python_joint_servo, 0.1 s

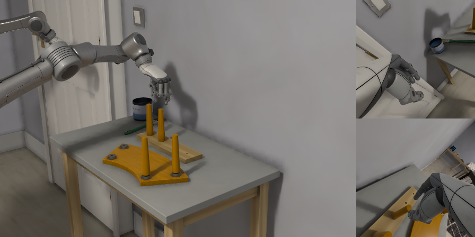R joints 115 13 -115 45 103 -88 105, 809 -40 183, -1 0 -100, 52 -85 0, 17, tips 15 27 134, 17 74 135, 7 46 80, -11 43 71. L joints 80 107 -66 100 -80 65 -164, 544 470 225, 0 0 -100, -100 0 0, 30, tips 15 -27 135, 25 -73 136, 6 -74 135, -11 -74 131. Torso joints 505. Base. Camera 236 -1733 745, 33 88 -34, 93 -36 -2
right.servo_j([2.014, 0.226, -2.004, 0.777, 1.795, -1.537, 1.836])
right.gripper.move(0.017)
right.move_thumb(0.015, 0.027, 0.134)
right.move_index(0.017, 0.074, 0.135)
right.move_middle(0.007, 0.046, 0.080)
right.move_ring(-0.011, 0.043, 0.071)
left.servo_j([1.404, 1.861, -1.148, 1.741, -1.397, 1.131, -2.869])
left.gripper.move(0.030)
left.move_thumb(0.015, -0.027, 0.135)
left.move_index(0.025, -0.073, 0.136)
left.move_middle(0.006, -0.074, 0.135)
left.move_ring(-0.011, -0.074, 0.131)
torso.move(0.505)
base.move(0.000, 0.000, 0.000)

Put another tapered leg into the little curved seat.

right.servo_j([2.010, 0.227, -2.004, 0.782, 1.793, -1.533, 1.842])
right.gripper.move(0.016)
right.move_middle(0.007, 0.047, 0.081)
left.move_index(0.025, -0.073, 0.135)
